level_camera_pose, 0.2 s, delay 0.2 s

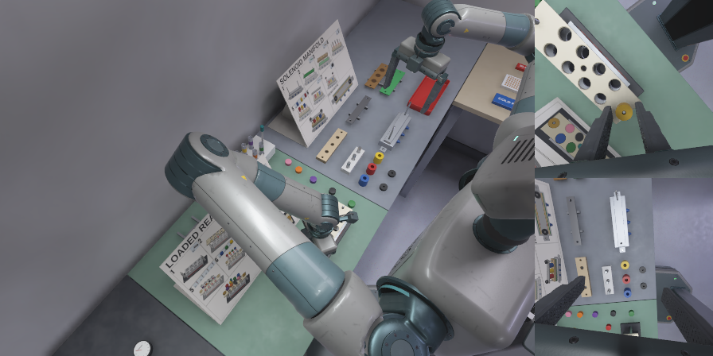R 407 772 774, 0 100 0, 66 0 -76, 128. L 122 1005 372, 0 100 -1, 34 -1 -94, 39. Base. Camera 1095, -1 85 53, 100 1 0
R602693444500600500566500424128 L530751343500600499534499406039 B500500500

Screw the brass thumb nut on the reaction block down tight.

L530751343500600499598500479038
